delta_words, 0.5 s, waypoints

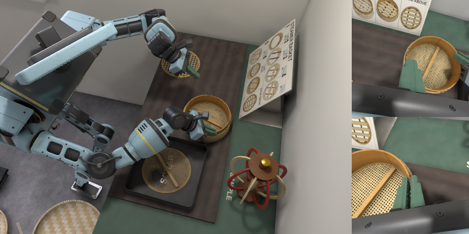R 151 1057 626, 74 66 10, 18 -6 -98, 4. L 85 938 828, 70 70 -15, -22 1 -98, 0. Base. Camera 1139, 0 83 55, 100 0 0

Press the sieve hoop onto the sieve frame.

R left 1 down 1 tipaway 0 open 34 L right 0 open 40
